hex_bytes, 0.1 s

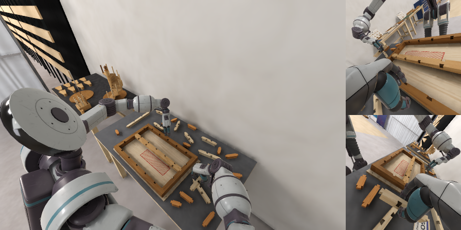R 111 955 515, 1 100 1, -72 0 69, 19, tips 21 38 153, 34 77 155, 9 77 155. L -115 960 964, -2 100 0, -22 -1 97, 45, tips 21 -25 153, 33 -91 155, 9 -91 155. Base. Camera 1848, -4 63 78, 100 6 0

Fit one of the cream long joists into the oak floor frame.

8419297FE8037F8801F6D80080080080080080080080080078786D80080E8057129F8800800800800800800800800800800800800
